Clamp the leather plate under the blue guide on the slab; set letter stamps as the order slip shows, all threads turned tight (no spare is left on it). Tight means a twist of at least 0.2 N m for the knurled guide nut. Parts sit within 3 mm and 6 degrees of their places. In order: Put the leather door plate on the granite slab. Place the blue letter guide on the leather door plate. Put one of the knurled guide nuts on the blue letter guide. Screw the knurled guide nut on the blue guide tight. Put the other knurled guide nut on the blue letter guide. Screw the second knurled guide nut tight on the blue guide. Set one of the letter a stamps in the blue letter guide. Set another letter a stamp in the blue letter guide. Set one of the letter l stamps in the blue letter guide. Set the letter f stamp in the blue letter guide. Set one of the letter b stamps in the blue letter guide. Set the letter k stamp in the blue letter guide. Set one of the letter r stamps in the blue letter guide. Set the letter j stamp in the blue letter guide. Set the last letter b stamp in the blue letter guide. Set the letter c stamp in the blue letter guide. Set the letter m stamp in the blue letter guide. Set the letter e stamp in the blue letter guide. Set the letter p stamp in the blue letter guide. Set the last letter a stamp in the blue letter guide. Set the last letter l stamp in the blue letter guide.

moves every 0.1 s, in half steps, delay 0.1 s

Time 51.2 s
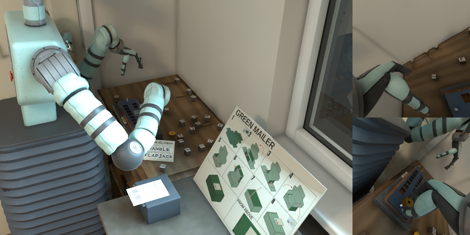C533 R471714563499600501460499591011t513523604i513556605m505538552e465679473 L452692634505600493430498428081t512510603i520411604m505411605e387705618

R498508502504500499500
R498508502
R498508502
R498508502
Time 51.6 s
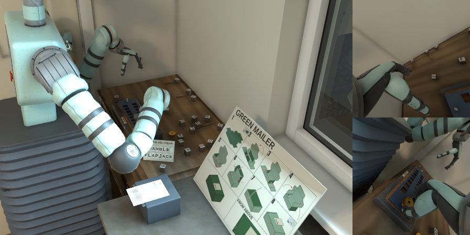C533 R471717563500600504460496591011t513523604i513556605m505538552e463681472 L452692634505600493430498428081t512510603i520411604m505411605e387705618

R498504500
R498496502
hold
hold
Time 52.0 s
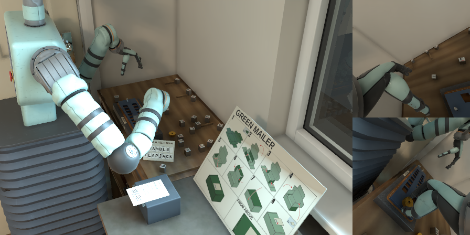C533 R471718563500600504459496591012t513522604i513555605m505538552e463681472 L452692634505600493430498428081t512510603i520411604m505411605e387705618

R498498500
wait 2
Rt502513497i502488497
Rt501506499i501495499
Rt500499500i499500500
Ri500501500
Rt500498500i500501500
Rt500498500i500502500
Rt500496500i500504500
Rt500491500i500509500m500499504
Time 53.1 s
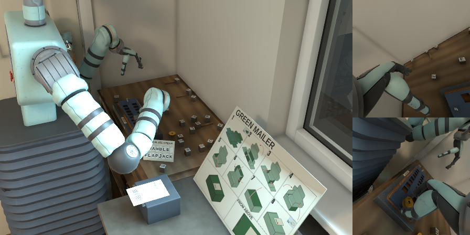C533 R471718563500600504459496591015t513520604i513558606m505538552e463681472 L452692634505600493430498428081t512510603i520411604m505411605e387705618

Rm500500505
Ri500506500m500500506
Rt500498500m500500505
Rm500500504
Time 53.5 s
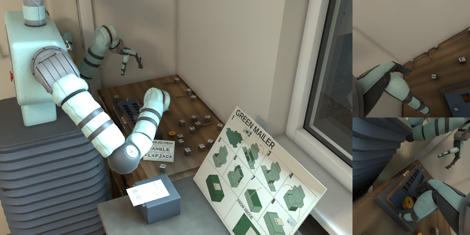C533 R471718563500600504459496591027t513512605i513566606m505537557e463681472 L452692634505600493430498428081t512510603i520411604m505411605e387705618

Rm500500503
R495498507498500500500
R489498517494500499500
R479496515494500501500
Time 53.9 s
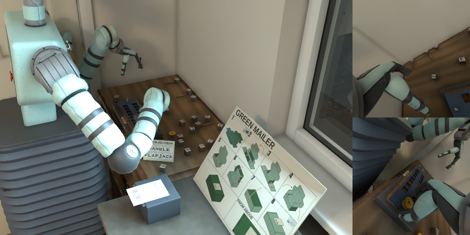C533 R471718564500600503460497591029t513511605i513567606m505537561e463681473 L452692634505600493430498428081t512510603i520411604m505411605e387705618

R466496511m500500501
R465496517498500500500
R473496530
R492498537t499504500
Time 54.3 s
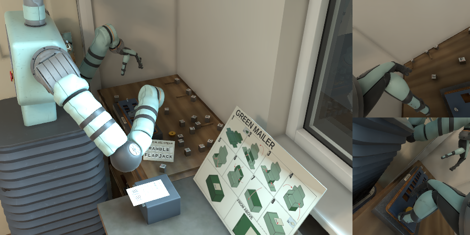C533 R465718567499600500460500592032t513508605i513567606m505537562e464683476 L452692634505600493430498428081t512510603i520411604m505411605e387705618

R512498538t498504500
R529498525
R540498506t493502500
R537498486t493498500
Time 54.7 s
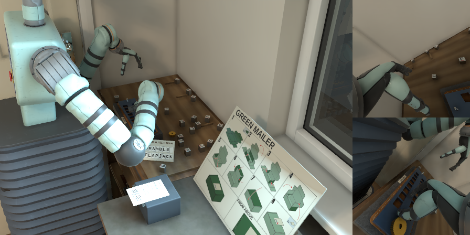C533 R466718574499600499460500592025t518514605i513568606m505537563e467683483 L452692634505600493430498428081t512510603i520411604m505411605e387705618

R526500466t494495500e494494475
R505498458t497494500
R484496463
R469496479t501496500
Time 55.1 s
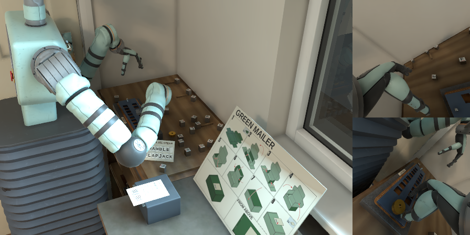C533 R472718569499600500460500591027t509513604i513568606m505537563e466682479 L452692634505600493430498428081t512510603i520411604m505411605e387705618

R460498496t503498500
R465498515t504500500
R475498530t504503500
R492496537t502505500
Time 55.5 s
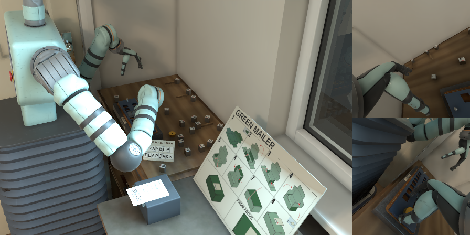C533 R465718567500600500460500592034t511506604i513568606m505537563e464682476 L452692634505600493430498428081t512510603i520411604m505411605e387705618

R512496538t500507500
R529498525t497507499
R541498508t493505499e508498513
R538498488t491500500e503496494
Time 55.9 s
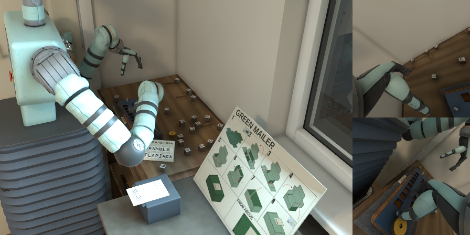C533 R466718574499600500460500592026t520514604i513568606m505537563e467683483 L452692634505600493430498428081t512510603i520411604m505411605e387705618

R527500468t491495501
R508500459t494492501
R486498461t498491501
R468496475t501493500
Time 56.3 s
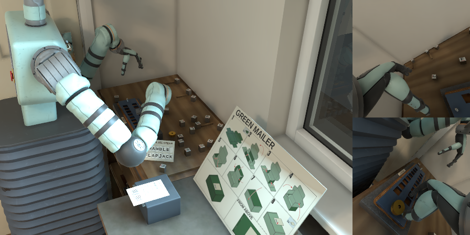C533 R472718569499600500460500591024t508515604i513568606m505537563e466682479 L452692634505600493430498428081t512510603i520411604m505411605e387705618

R459496493t503496500
R465498515t504499500
R477498533t504502501
R494498540t503505501
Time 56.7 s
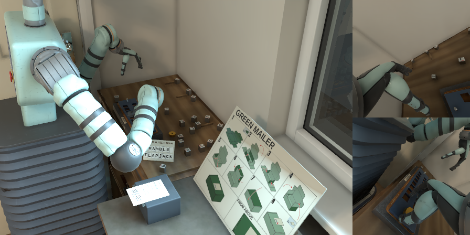C533 R465718567500600500460500592034t510505604i513568606m505537563e464683476 L452692634505600493430498428081t512510603i520411604m505411605e387705618

R512496538t501508501
R529498525t496509500
R539498508t493507500
R538498488t491502499e503494494
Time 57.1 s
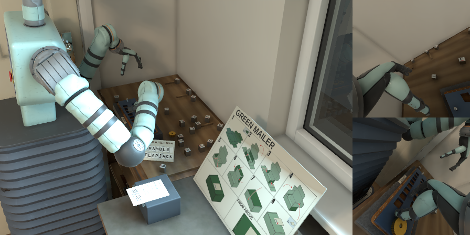C533 R466718573499600500460500592027t521512605i513568606m505537563e467683483 L452692634505600493430498428081t512510603i520411604m505411605e387705618

R529500468t490497499
R508500459t493492500
R486498459t497490501
R470496475t500492501
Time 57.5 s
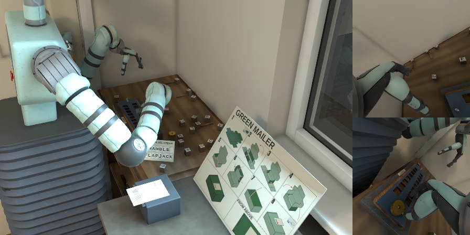C533 R472718569499600500460500591023t508517603i513568606m505537563e466682479 L452692634505600493430498428081t512510603i520411604m505411605e387705618

R459496493t503495500
R463498514t505498500
R475498532t505502500
R494498540t504505500
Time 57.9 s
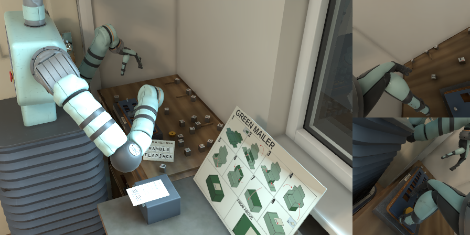C533 R465718567500600500460500592035t509505604i513568606m505537563e464683476 L452692634505600493430498428081t512510603i520411604m505411605e387705618

R514496539t501508500
R529496525t497508500
R539498508t493506500e508496511
R538500488t491501501e503494494
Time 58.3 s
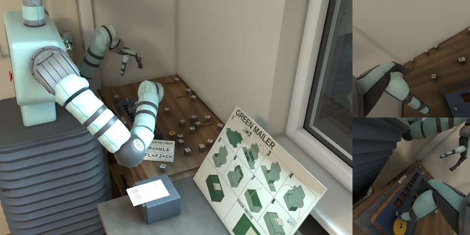C533 R466717574499600500460500592027t521513604i513568606m505537563e467683483 L452692634505600493430498428081t512510603i520411604m505411605e387705618

R529500468t490496501e498492475
R508500459t493492501
R486498459t497490501
R470496475t501492500
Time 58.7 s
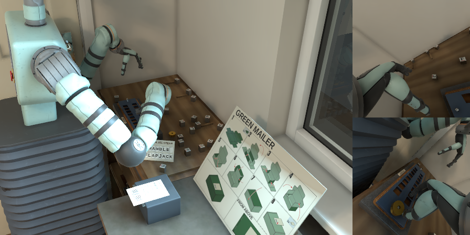C533 R472718569500600500460500591023t508516604i513568606m505537563e466682479 L452692634505600493430498428081t512510603i520411604m505411605e387705618

R460496494t504495500
R463498514t505498500
R475498532t505502500
R494498538t504505500
